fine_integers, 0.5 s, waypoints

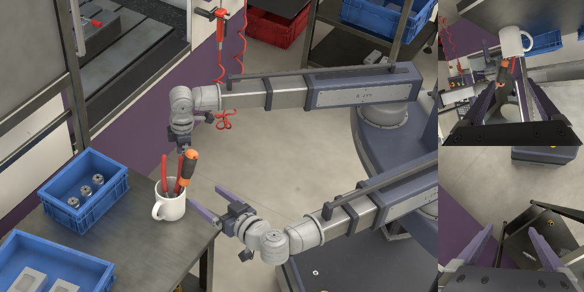R 648 -207 767, 0 0 -100, 0 100 0, 80. L 643 98 955, 44 -87 -21, 90 43 9, 70. Camera 852 1006 2067, -18 -68 -71, -97 22 3
64848,-20727,76654,12,-31405,-4,8000,64260,9805,95509,10357,15187,-7190,6977

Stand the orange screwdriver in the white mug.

64856,-20735,76601,15,-31409,-1,8000,64139,10220,95502,10373,15178,-7182,6977
